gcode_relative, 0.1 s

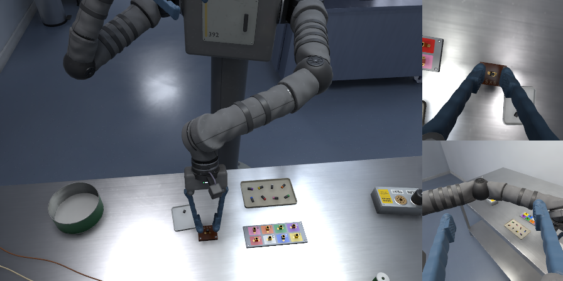R 336 -75 1333, 37 90 -25, 93 -36 8, 124. L 728 36 942, 37 10 -92, 25 -97 0, 24. Camera 1153 109 1705, -68 -11 -72, -16 99 1

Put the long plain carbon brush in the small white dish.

T2 G91 G1 X-0.1 Y0.2 Z-1.8 A0.0 B0.0 C0.0 S16.2
